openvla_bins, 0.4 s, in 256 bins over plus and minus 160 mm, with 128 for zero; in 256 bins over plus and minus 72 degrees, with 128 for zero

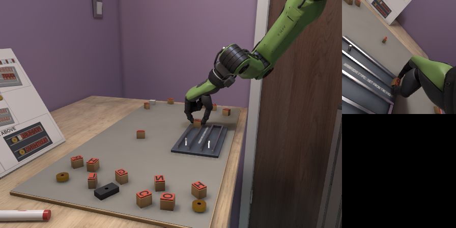R 86 19 901, 6 89 45, -95 -9 30, 9, tips 16 30 124, 16 63 125, 6 45 63, -10 43 55. Base. Camera 320, 0 -96 -29

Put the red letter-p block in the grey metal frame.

128 128 128 128 128 128 37 126 115 131 126 142 131 128 128 128 128 128 128 128 128 128
